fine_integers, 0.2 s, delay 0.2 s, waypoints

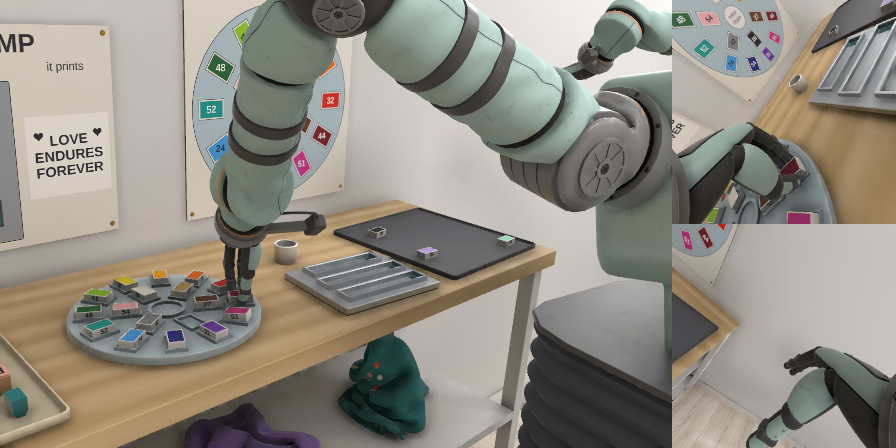R 506 -268 1009, 0 0 -100, 100 0 0, 81, tips 13 -10 103, 18 89 104, 3 90 105. L 402 444 830, 3 -1 -100, -98 22 -3, 14, tips 12 -26 104, 17 -52 105, 4 -53 104. Base. Camera -345 806 1199, 79 -53 -31, -55 -84 5
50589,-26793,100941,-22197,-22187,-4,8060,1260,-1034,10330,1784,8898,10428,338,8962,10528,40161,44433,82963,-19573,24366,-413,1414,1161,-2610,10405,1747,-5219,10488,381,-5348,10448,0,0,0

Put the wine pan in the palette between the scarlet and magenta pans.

50599,-26867,100916,-22196,-22206,8,8060,1258,-1031,10331,1785,8896,10429,337,8961,10529,40159,44432,82690,-19568,24367,-414,0,1349,-4106,9905,1688,-4228,10149,405,-4782,10210,29,-9,-9
